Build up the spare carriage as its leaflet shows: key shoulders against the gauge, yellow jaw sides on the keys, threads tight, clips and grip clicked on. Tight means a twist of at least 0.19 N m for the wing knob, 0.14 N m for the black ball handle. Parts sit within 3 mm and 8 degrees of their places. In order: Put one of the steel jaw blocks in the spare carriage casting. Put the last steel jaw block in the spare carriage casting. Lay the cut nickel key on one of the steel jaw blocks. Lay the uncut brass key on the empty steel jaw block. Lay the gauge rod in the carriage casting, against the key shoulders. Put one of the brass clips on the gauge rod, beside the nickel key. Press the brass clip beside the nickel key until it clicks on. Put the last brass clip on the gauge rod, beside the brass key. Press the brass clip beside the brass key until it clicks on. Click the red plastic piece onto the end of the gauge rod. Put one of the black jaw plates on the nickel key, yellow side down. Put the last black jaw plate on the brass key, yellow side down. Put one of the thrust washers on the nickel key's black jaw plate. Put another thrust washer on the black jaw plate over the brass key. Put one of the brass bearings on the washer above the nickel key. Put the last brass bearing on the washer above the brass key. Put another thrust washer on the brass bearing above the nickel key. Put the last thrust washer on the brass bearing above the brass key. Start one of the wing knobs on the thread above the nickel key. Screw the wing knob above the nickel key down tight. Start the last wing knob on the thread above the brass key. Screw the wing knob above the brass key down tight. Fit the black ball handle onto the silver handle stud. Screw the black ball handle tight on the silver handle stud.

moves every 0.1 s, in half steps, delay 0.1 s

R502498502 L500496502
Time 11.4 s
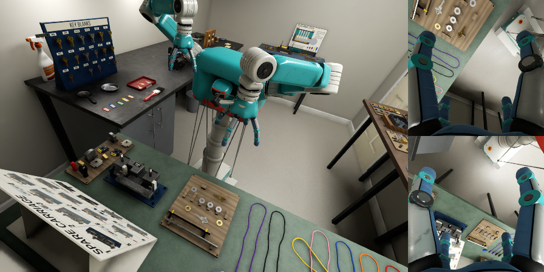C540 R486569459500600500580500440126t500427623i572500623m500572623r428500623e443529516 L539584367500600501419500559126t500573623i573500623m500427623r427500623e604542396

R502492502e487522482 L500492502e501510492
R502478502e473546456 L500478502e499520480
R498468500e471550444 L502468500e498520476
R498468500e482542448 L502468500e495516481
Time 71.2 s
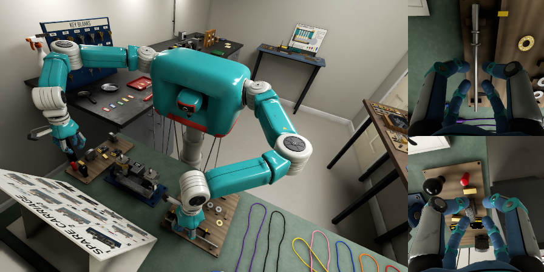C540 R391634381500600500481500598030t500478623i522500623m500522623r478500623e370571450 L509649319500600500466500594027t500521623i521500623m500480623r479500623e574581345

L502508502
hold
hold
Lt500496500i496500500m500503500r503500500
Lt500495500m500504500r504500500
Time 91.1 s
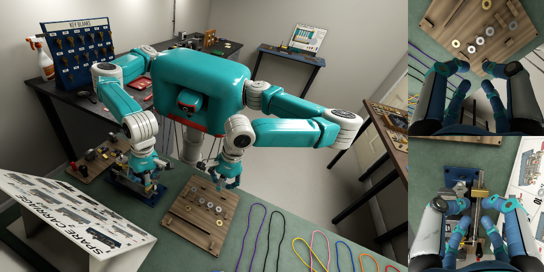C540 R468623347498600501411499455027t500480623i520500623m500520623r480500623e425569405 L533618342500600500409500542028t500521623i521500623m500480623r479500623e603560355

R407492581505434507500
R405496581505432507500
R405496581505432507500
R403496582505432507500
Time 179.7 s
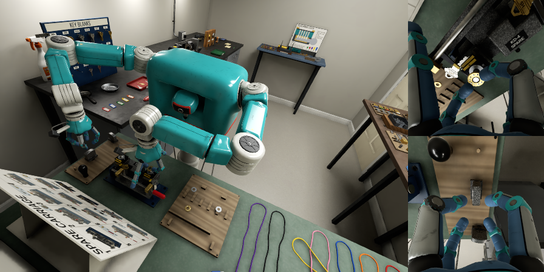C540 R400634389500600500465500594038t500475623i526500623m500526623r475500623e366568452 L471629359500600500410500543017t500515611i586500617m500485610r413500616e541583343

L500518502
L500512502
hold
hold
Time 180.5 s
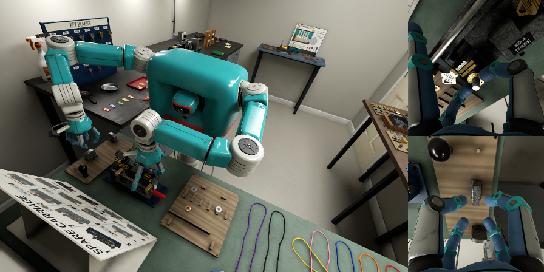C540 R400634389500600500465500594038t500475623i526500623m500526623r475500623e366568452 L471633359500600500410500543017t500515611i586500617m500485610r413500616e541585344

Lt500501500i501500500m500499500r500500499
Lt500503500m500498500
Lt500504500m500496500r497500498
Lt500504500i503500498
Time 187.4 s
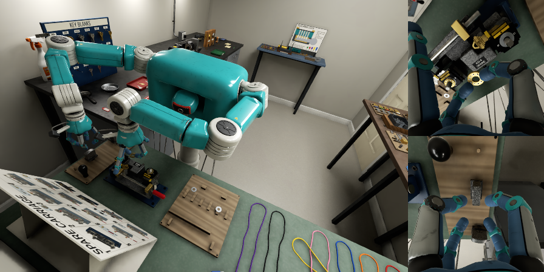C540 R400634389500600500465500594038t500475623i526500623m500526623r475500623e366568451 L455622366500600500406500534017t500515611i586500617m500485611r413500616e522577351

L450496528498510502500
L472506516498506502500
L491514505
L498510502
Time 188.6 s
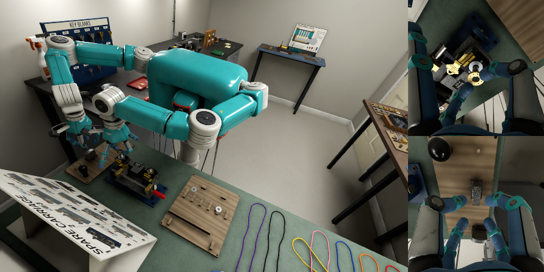C540 R400634389500600500465500594038t500475623i526500623m500526623r475500623e366568452 L441626373500600500409500542017t500515611i586500617m500485611r413500616e511577359

hold
hold
hold
L500500500
L500504500
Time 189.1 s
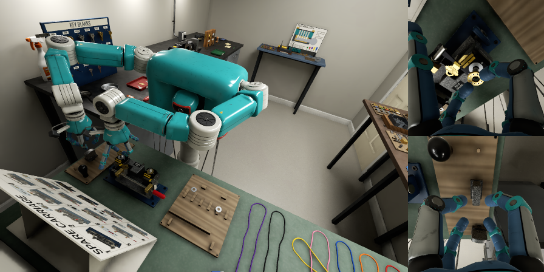C540 R400634389500600500465500594038t500475623i526500623m500526623r475500623e366568452 L441627373500600500409500542017t500515611i586500617m500485611r413500616e512578359

L500504502
hold
hold
L500508502
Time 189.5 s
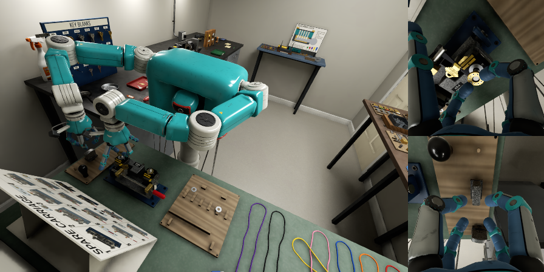C540 R400634389500600500465500594038t500475623i526500623m500526623r475500623e366568452 L441628373500600500409500542017t500515610i586500617m500485611r413500616e512579359

L500516502
L500516500t500498499m500505496r499500499
L500512500
L500506500
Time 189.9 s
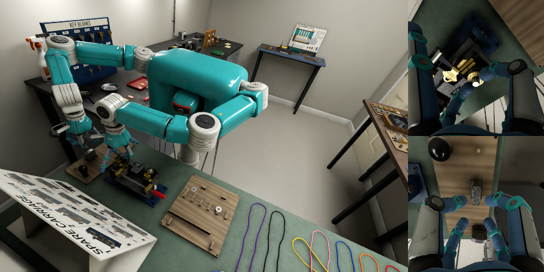C540 R400634389500600500465500594038t500475623i526500623m500526623r475500623e366568452 L441632373500600500409500542017t500515611i586500617m500485611r414500617e512580359

hold
L500498502
hold
Lt500498499i501500499m500504498r497500498
Lt500499500m500501500r499500499
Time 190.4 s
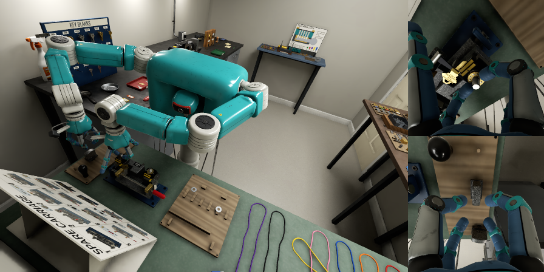C540 R400634389500600500465500594038t500475623i526500623m500526623r475500623e366568451 L441632373500600500409500542017t500515611i586500617m500485610r416500618e512581359

Lt500501500i501500500m500499500r499500500
Lt500503500m500498500
Lt500504500i502500499m500496500
Lt500504500i504500497m500496500r496500497
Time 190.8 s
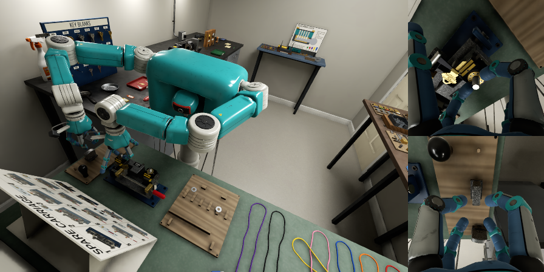C540 R400634389500600500465500594038t500475623i526500623m500526623r475500623e366568451 L441632373500600500409500542018t500516611i585500617m500485610r416500618e512581359

Li507500495r492500495
Li507500494m500498501r491500493
Li507500494m500498501r492500494
Lr496500497
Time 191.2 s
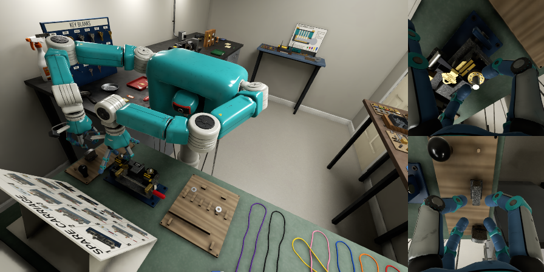C540 R400634389500600500465500594038t500475623i526500623m500526623r475500623e366568451 L441632373500600500409500542026t500520611i591500613m500481610r409500613e512581359

L502494502
L502474502r497500497
L504454499
L527442494500496500500r498500498
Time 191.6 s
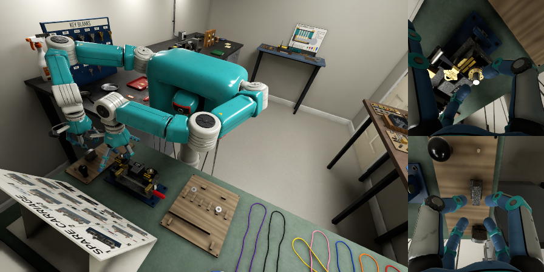C540 R400634389500600500465500594038t500475623i526500623m500526623r475500623e366568451 L441629373499600500409500542027t500520611i592500612m500480611r406500610e512580359

L554444484500494500500
L583470473500490500500
L600502466500486500500
L608518465502486500500e603526448
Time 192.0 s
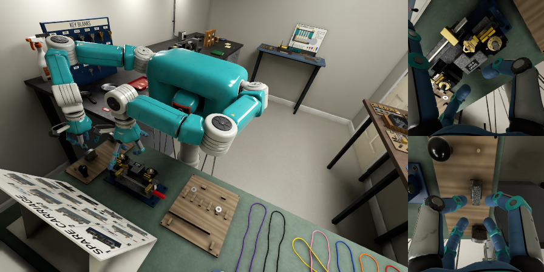C540 R400634389500600500465500594038t500475623i526500623m500526623r475500623e366568452 L454621368499600499407499537027t500520611i592500612m500480611r404500609e521575352

L610520465502486498500e603528458
L610520465500486498500
L610518465500486500500
L610518465500486500500
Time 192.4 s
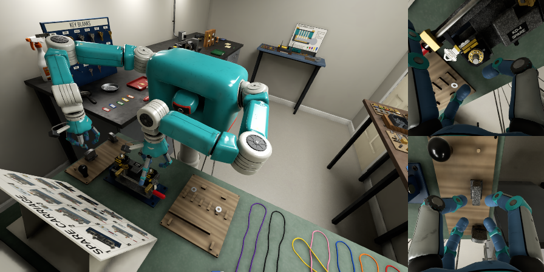C540 R400634389500600500465500594038t500475623i526500623m500526623r475500623e366568451 L478626360499600500404499527027t500520611i592500612m500480611r404500609e544580342

L610520465500486498500
L608520465502486498500
L608518463502486500500
L610518463500486500500
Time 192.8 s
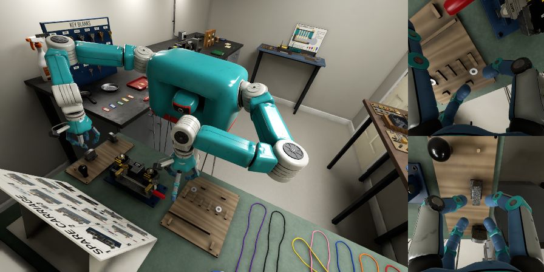C540 R400634389500600500465500594038t500475623i526500623m500526623r475500623e366568451 L499630353500600500402500517027t500520611i592500612m500480611r404500609e570583340

L610520465500486500500
L608520465500486500500
L604520466500486498500
L587530473500488498500
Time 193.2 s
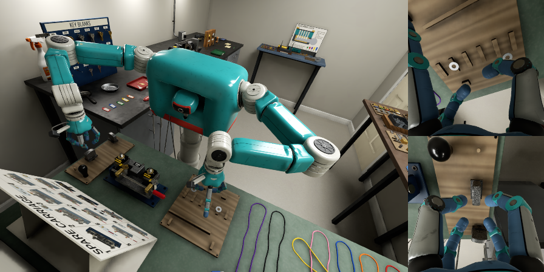C540 R400634389500600500465500594038t500475623i526500623m500526623r475500623e366568451 L526635344499600500400499505027t500520611i592500612m500480611r404500609e596582347

L564540480500492500500
L533540491
L510532497
L500518500
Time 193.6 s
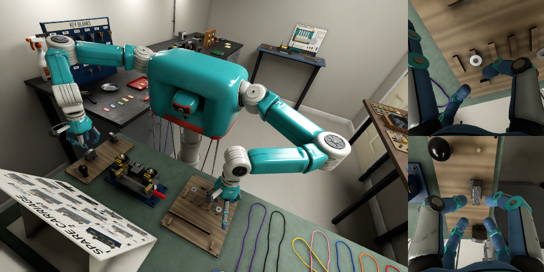C540 R400634389500600500465500594038t500475623i526500623m500526623r475500623e366568451 L538644341500600500400500500027t500520611i592500612m500480611r404500609e608581354

hold
hold
hold
L500514502500490500500
L500532502500482500500
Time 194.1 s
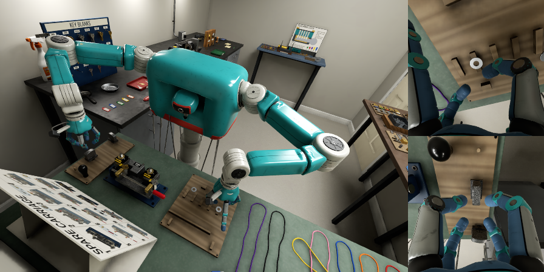C540 R400634389500600500465500594038t500475623i526500623m500526623r475500623e366568451 L538645341500600500400500501027t500520611i592500612m500480611r404500609e608583354

L500542502500486500500
L500540502
L500530502
L500520502
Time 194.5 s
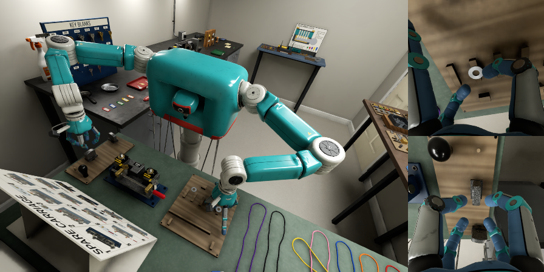C540 R400634389500600500465500594038t500475623i526500623m500526623r475500623e366568451 L537654341500600500400500491027t500520611i592500612m500480611r404500609e607587354

hold
hold
hold
hold
Lt500496500i504500496m500504500
